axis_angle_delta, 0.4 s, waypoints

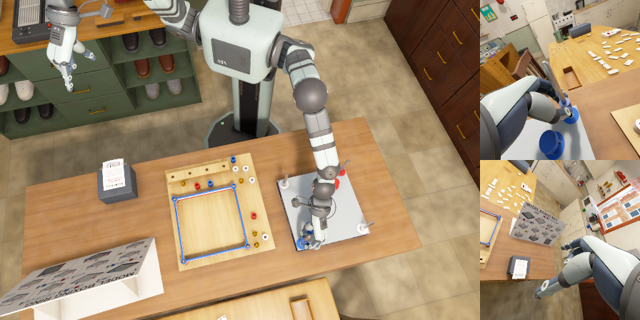R 519 -216 534, 0 0 -100, 100 0 0, 61, tips 13 -11 103, 13 89 104, 5 36 63, -8 34 55. L 594 452 87, 39 -30 -87, -66 -75 -3, 15, tips 12 -26 104, 20 -53 105, 5 -53 105, -9 -36 46. Base. Camera 829 333 1137, -37 -16 -92, -38 92 -1

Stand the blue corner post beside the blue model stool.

right position: 0.0 0.0 0.0; rotation: 0.55 -0.84 -0.02 0.1; gripper: 6.1; thumb: 0.0 0.0 0.0; index: 0.0 0.0 0.0; middle: 0.0 0.1 0.1; ring: 0.0 0.0 0.0
left position: 0.0 0.1 -1.1; rotation: 0.15 -0.99 -0.05 0.7; gripper: 0.0; thumb: 0.1 -1.0 -0.3; index: -0.1 0.5 -0.2; middle: 0.0 0.5 -0.2; ring: 0.0 0.0 0.0
base: 0.0 0.0 0.0
